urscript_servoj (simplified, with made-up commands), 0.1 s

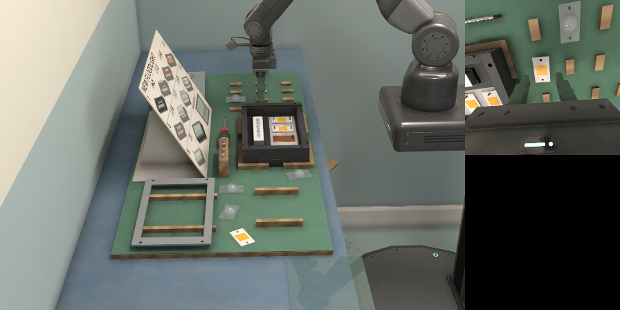R joints 13 48 93 0 38 -9, 509 -167 73, 0 0 -100, -6 -100 0, 45. Torso joints 526. Base. Camera 556 1758 932, 2 -87 -49, -100 -1 -3
servoj([0.2185, 0.8412, 1.6275, -0.0016, 0.6715, -0.1530])
rq_move(151)
set_torso([0.526])
set_base([0.000, 0.000, 0.0000])

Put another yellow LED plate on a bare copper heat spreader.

servoj([0.2174, 0.8510, 1.6280, -0.0020, 0.6607, -0.1517])
set_base([0.000, 0.000, 0.0001])
